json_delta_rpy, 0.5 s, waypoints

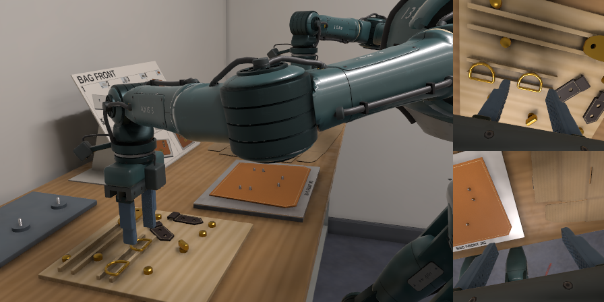R 338 -270 167, 0 0 -100, 0 -100 0, 92. L 521 274 50, 0 1 -100, -2 -100 -1, 52. Base. Camera 188 841 371, 29 -91 -28, -95 -30 -1

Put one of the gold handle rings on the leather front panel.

{"right": {"position": {"x": 0.3, "y": 0.1, "z": -0.2}}, "left": {"position": {"x": -0.4, "y": -2.6, "z": -22.7}, "rotation": {"roll": 0.0, "pitch": -0.1, "yaw": 0.0}}, "base": {"forward": 0.0, "left": -0.1, "turn_left": 0.0}}
